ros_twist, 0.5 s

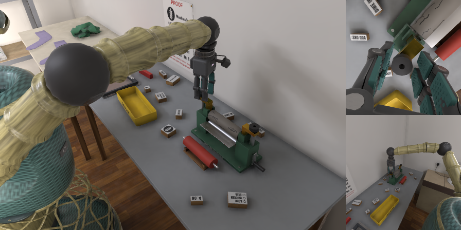R 720 157 178, -1 1 -100, -46 -89 -1, 40. Camera 692 -680 722, -9 79 -61, 100 6 -6

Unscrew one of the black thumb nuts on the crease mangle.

twist: {linear: {x: 0.000, y: 0.001, z: 0.000}, angular: {x: -0.02, y: 0.02, z: -1.87}}
gripper: {position: 0.040}
